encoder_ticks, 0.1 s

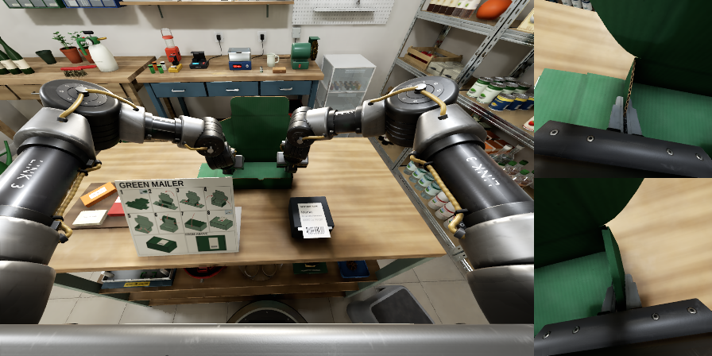R joints 97 8 -118 83 -58 -15 -14, 649 -92 888, 43 0 -90, 0 -100 0, 9. L joints 97 17 -121 93 -50 -30 -18, 661 140 890, 59 -2 -80, -3 -100 0, 2. Torso joints 727. Base. Head 0 49. Camera 128 0 1420, 66 0 -75, 0 -100 0
3154,2142,711,2998,1385,1881,1886,9,3155,2236,671,3110,1474,1711,1846,2,727,0,0,2048,2048,2601

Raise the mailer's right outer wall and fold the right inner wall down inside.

3152,2141,708,2999,1390,1868,1888,8,3151,2234,670,3102,1479,1718,1837,0,726,0,0,2048,2047,2600
